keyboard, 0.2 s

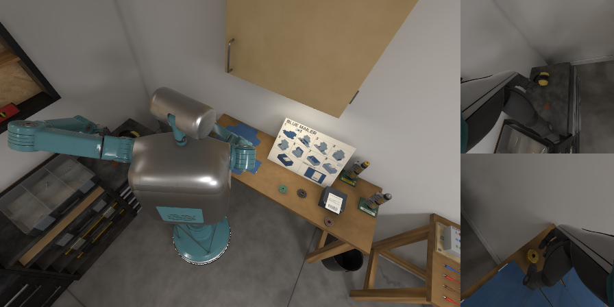R -86 1132 974, 0 100 0, 27 0 96, 26, tips 17 19 106, 16 75 108, 7 43 74. L -671 958 734, 3 98 -17, 22 -17 -96, 96, tips 15 12 123, 21 -106 124, 4 -106 125. Base. Camera 1149, 3 82 57, 100 -4 0

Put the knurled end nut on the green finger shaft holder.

R> f12 w3 x1
